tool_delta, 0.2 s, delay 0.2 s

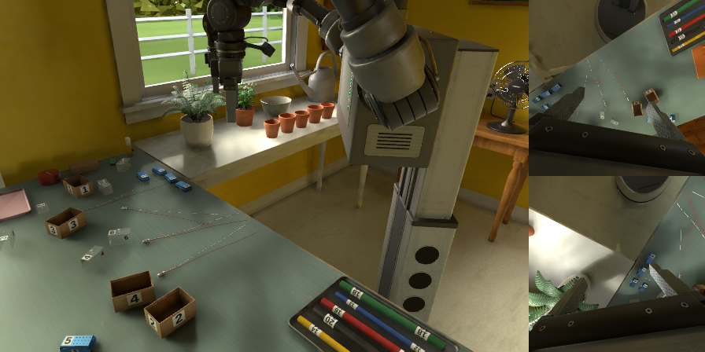R -158 312 1321, 0 100 0, -10 0 -100, 110. L -72 253 838, 0 100 0, 2 0 -100, 109. Base. Camera 654, 0 46 89, 100 -1 0

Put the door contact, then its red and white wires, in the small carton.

R497501501500500500500 L411557596500499458431 B500500500
